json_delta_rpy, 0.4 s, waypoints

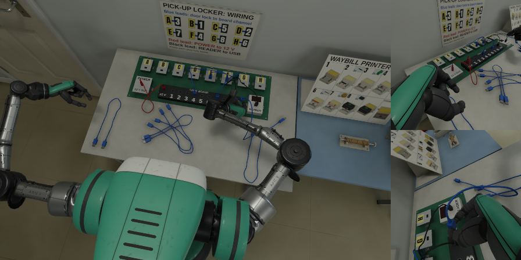R 580 -212 139, 83 -13 -54, -37 -86 -36, 2, tips 16 36 124, 15 61 126, 7 45 63, -10 43 56, -22 42 51. L 424 431 215, -19 -58 -80, -92 38 -6, 9, tips 15 -29 124, 15 -64 126, 7 -43 74, -10 -40 66, -21 -39 59. Base. Camera 98 -89 1061, 31 6 -95, 17 -98 0

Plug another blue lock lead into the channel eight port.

{"right": {"position": {"x": 28.0, "y": 52.5, "z": -25.0}, "rotation": {"roll": -16.3, "pitch": 9.8, "yaw": 16.6}, "grip": 0.00, "thumb": {"thumb_x": 2.6, "thumb_y": 24.5, "thumb_z": -10.7}, "index": {"index_x": 5.1, "index_y": -25.1, "index_z": -11.1}, "middle": {"middle_x": -0.1, "middle_y": 0.2, "middle_z": 0.7}, "ring": {"ring_x": -0.1, "ring_y": -0.1, "ring_z": -0.1}, "little": {"little_x": 0.7, "little_y": -0.7, "little_z": 0.0}}, "left": {"position": {"x": -0.2, "y": -0.1, "z": -0.4}, "rotation": {"roll": 0.1, "pitch": 0.0, "yaw": 0.6}, "thumb": {"thumb_x": 0.0, "thumb_y": 0.3, "thumb_z": 0.0}, "index": {"index_x": 0.6, "index_y": -0.6, "index_z": 0.0}, "middle": {"middle_x": 0.2, "middle_y": -0.2, "middle_z": -0.3}, "ring": {"ring_x": 0.0, "ring_y": 0.0, "ring_z": 0.1}, "little": {"little_x": 0.7, "little_y": 0.2, "little_z": -0.4}}, "base": {"forward": -0.1, "left": -0.1, "turn_left": -0.1}}
